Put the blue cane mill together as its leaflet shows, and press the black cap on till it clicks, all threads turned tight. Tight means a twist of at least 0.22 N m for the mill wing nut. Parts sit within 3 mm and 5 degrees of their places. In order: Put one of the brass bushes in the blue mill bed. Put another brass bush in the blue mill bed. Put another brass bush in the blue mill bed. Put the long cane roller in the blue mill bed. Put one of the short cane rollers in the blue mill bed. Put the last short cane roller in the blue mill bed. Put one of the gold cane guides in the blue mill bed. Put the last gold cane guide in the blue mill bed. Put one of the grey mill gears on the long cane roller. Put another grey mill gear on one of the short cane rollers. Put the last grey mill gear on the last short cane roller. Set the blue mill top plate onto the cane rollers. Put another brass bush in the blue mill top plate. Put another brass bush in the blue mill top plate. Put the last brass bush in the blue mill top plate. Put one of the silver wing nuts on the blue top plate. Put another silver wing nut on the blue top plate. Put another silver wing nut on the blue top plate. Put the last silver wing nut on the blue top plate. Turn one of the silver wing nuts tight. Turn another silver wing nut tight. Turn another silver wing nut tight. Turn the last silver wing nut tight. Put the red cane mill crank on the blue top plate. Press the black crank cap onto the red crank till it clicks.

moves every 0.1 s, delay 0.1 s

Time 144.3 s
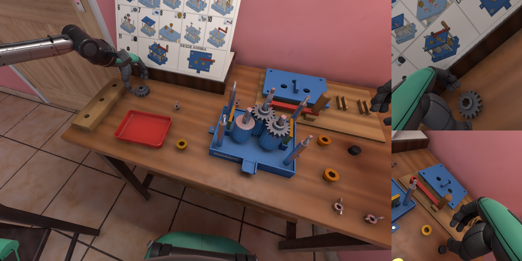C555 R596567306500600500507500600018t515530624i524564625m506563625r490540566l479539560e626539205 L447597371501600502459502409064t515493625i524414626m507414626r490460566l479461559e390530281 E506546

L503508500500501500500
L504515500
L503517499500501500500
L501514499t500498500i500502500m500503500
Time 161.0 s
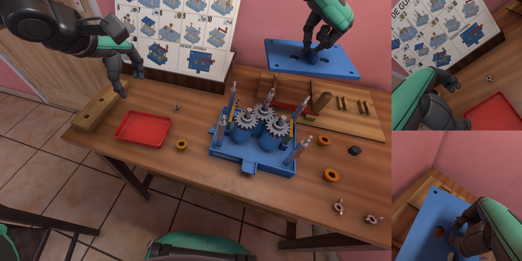C555 R574559353503600509595500469000t514536624i516556626m506545563r490543556l478542551e585506281 L460566332500600500472500404057t515490624i524418625m507418625r490459566l479461559e379523264 E506546

R479481475e498476490
R479483475e496477490
R478484475e496480491
R478485475e496480490
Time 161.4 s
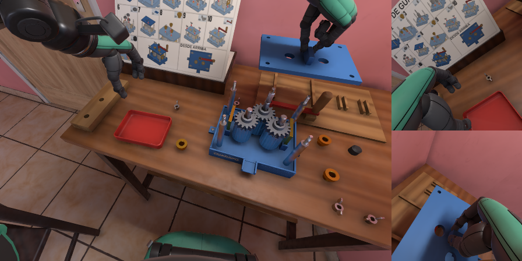C555 R565552343503600509595500468000t515536624i516556625m506545563r490543556l478542551e584496277 L460566332500600500472500404057t515490624i524418625m507418625r490459566l479461559e379523264 E506546

R478486474e494480490
R477488473e491478489
R477490473e490479489
R477490473e490482491
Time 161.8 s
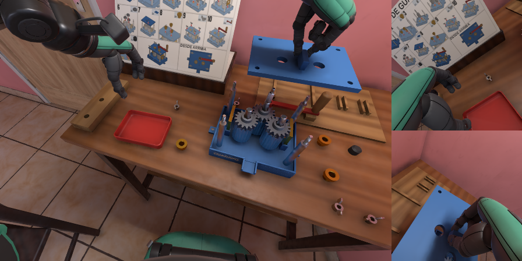C555 R556548333503600509595500469000t515536624i516556625m506545563r490543556l478542551e582488273 L460566332500600500472500404057t515490624i524418625m507418625r490459566l479461559e379523264 E506546

R477493473e488482490
R477495473499501500500e488484490
R478499474e490489494
R479505476e494495498
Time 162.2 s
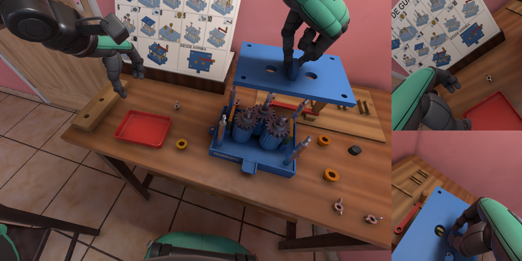C555 R548547324503600508595500468000t515536624i516557625m506545563r490543556l478542551e578481268 L460566332500600500472500404057t515490624i524418625m507418625r490459566l479461559e379523264 E506546

R485512482e495498501
R491517488
R496511494
hold
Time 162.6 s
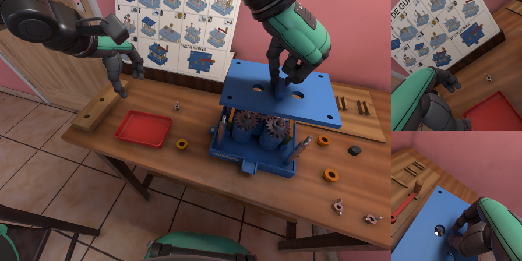C555 R541553316503600508595500468000t515536624i516556625m506545563r490543556l478542551e576480269 L460566332500600500472500404057t515490624i524418625m507418625r490459566l479461559e379523264 E506546

hold
hold
hold
hold
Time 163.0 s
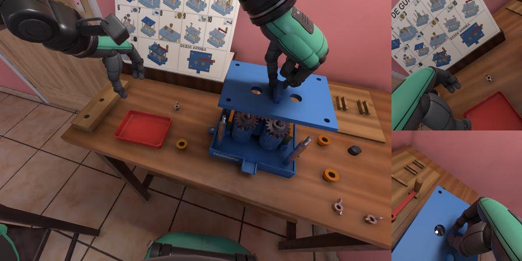C555 R541554316503600508595500468000t516536624i516557625m506545563r490543556l478542551e576480269 L460566332500600500472500404057t515490624i524418625m507418625r490459566l479461559e379523264 E506546

hold
hold
hold
R500496499
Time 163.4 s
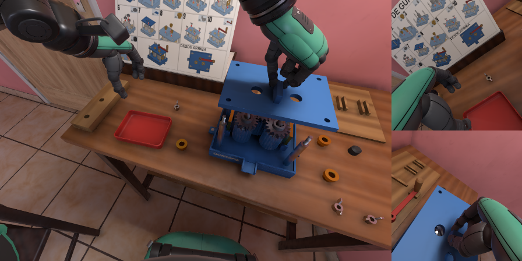C555 R541554316503600508595500468000t516536624i516557625m506545563r490543556l478542551e576480269 L460566332500600500472500404057t515490624i524418625m507418625r490459566l479461559e379523264 E506546

hold
hold
hold
R500502500501502499500
R499507500501503498500
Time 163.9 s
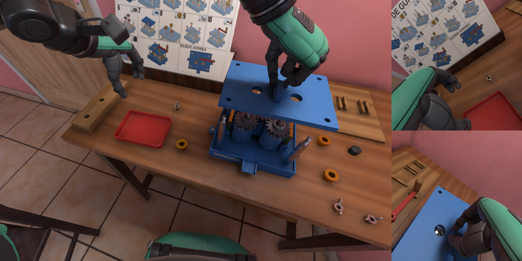C555 R541554316503600508595500468000t516536624i516557625m506545563r490543556l478542551e576480269 L460566332500600500472500404057t515490624i524418625m507418625r490459566l479461559e379523264 E506546

R499511500500503498500
R499512500
R500512500
R500511499
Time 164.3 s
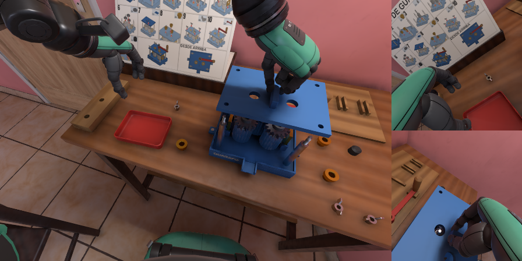C555 R541559316505600508593498464000t516536624i516556625m506545563r490543556l478542551e574482271 L460566332500600500472500404057t515490624i524418625m507418625r490459566l479461559e379523264 E506546

R500506499
hold
hold
hold
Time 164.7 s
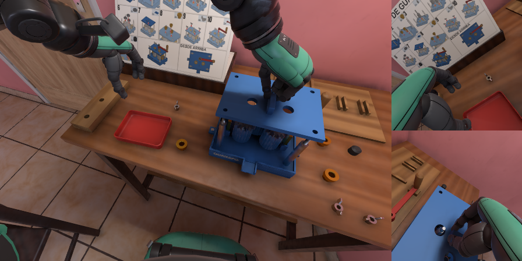C555 R541563317505600508593498464000t516536624i516556625m506545563r490543556l478542551e574484273 L460566332500600500472500404057t515490624i524418625m507418625r490459566l479461559e379523264 E506546

R500497498
R500497498500499500500
hold
hold
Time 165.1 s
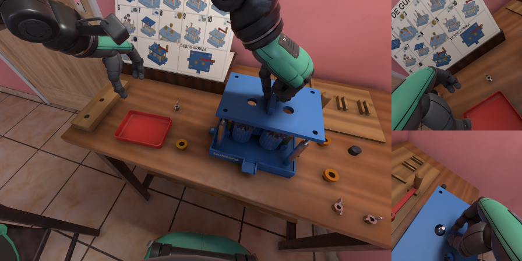C555 R541563316505600508594498465000t516536624i516556625m506545563r490543556l478542551e574484273 L460566332500600500472500404057t515490624i524418625m507418625r490459566l479461559e379523264 E506546

hold
R499497499
hold
R499497499501499499500
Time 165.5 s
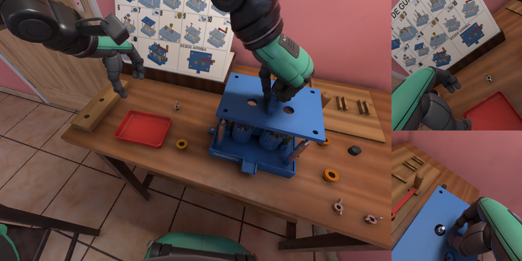C555 R541562316505600508594498465000t516536624i516556625m506545563r490543556l478542551e574484273 L460566332500600500472500404057t515490624i524418625m507418625r490459566l479461559e379523264 E506546

hold
R500497499
hold
Rt505530486
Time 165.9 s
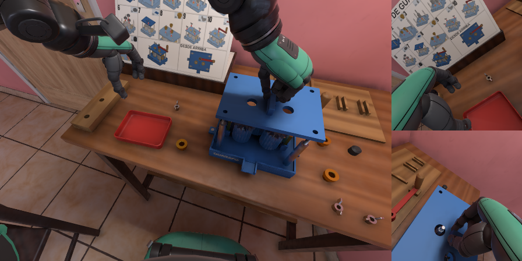C555 R541563316506599508594497466000t516536624i516556625m506545563r490543556l478542551e574483273 L460566332500600500472500404057t515490624i524418625m507418625r490459566l479461559e379523264 E506546

hold
hold
R500497500500501500500
hold
